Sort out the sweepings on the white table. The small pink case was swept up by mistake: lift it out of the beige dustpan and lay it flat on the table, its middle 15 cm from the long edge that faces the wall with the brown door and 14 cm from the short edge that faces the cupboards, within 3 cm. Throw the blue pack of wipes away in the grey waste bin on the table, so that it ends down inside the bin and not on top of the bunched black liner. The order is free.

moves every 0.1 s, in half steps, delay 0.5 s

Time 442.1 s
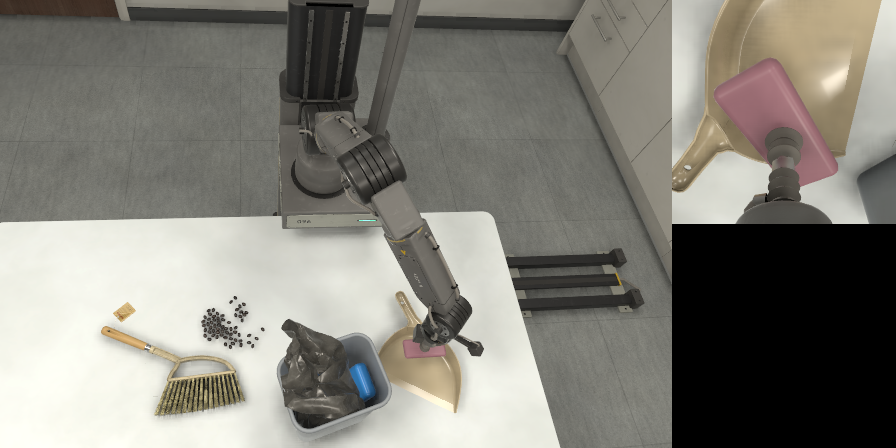C558 R580797356500600500482500402000e533687398

R544500592
R547500594
R547500594
R545500594
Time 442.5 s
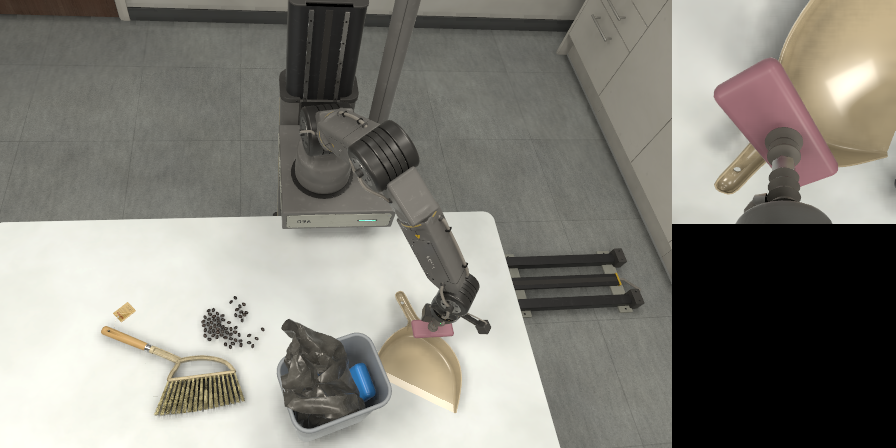C558 R588797373500600500482500402000e540681405

R545498594
R545502594
R545514590
R541528583
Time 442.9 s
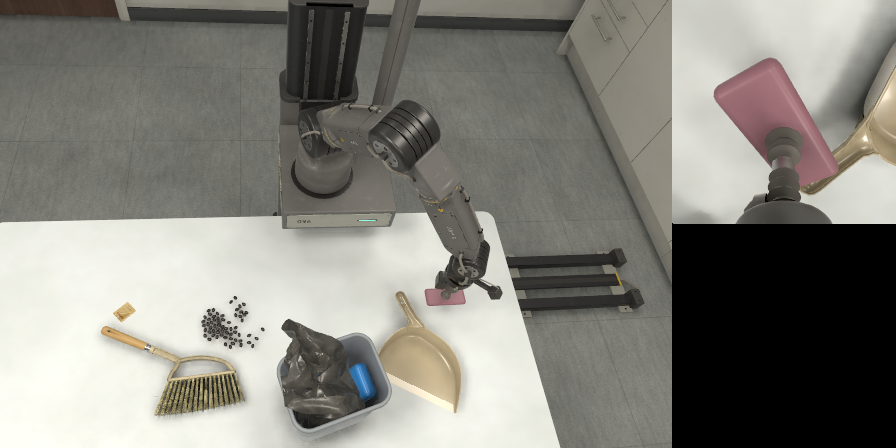C558 R599797396500600500482500402000e549678413

R530554564
R519572542
R511564519
R502546506
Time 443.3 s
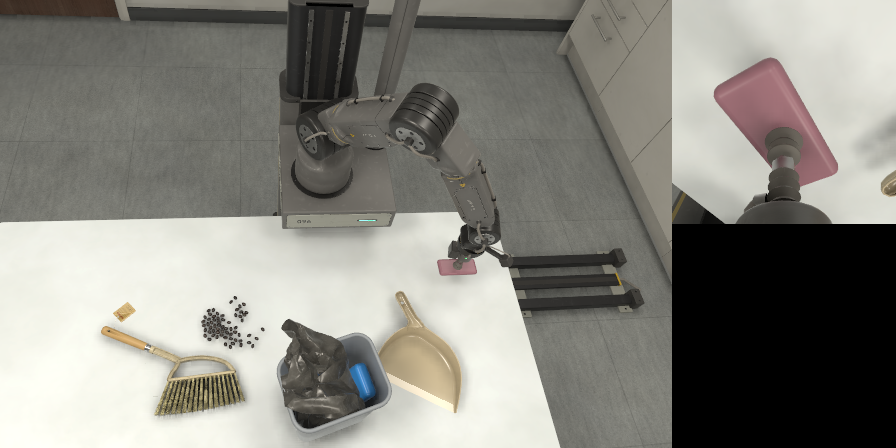C558 R608797415500600500482500402000e559677422

R497532499
R500522500
R500512500
hold
